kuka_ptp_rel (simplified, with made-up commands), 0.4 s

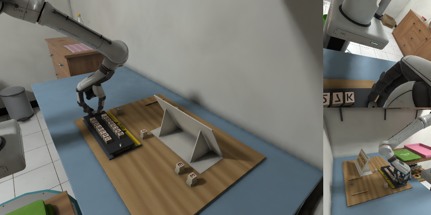R joints 6 25 98 -19 109 168, 486 -4 60, 0 0 -100, -82 57 0, 18, tips 20 43 177, 33 83 178, 9 81 178, -14 61 79, -31 59 72. Torso joints 424. Base. Camera 295 -808 511, 51 71 -49, 82 -58 0

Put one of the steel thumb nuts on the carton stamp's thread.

PTP_REL {A1 -2.66, A2 1.33, A3 -1.94, A4 -7.24, A5 3.83, A6 -9.40}
GRIP(22.3)
SET_thumb({thumb_x -2.1, thumb_y -14.4, thumb_z 3.2})
SET_index({index_x 1.1, index_y 6.5, index_z 1.6})
SET_middle({middle_x 0.2, middle_y 8.8, middle_z 2.9})
